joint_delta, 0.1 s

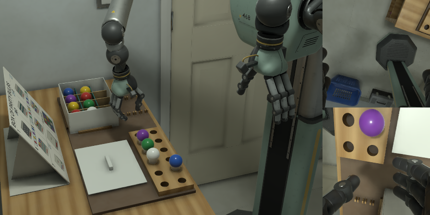R joints 86 51 -111 103 -72 0 144, 439 -294 139, -16 2 -99, 99 -6 -16, 45, tips 0 -32 145, 23 31 147, 0 31 147, -23 31 147. L joints 151 55 -129 130 -82 33 -115, 395 295 447, 0 0 -100, 0 -100 0, 126, tips 0 76 145, 23 -74 147, 0 -74 147, -23 -74 147. Torso joints 870. Base. Camera 1145 987 1014, -47 -72 -51, -84 55 0

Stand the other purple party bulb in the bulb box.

R480438519502490499560501t500500500i500501500m500501500r500500500 B500500500
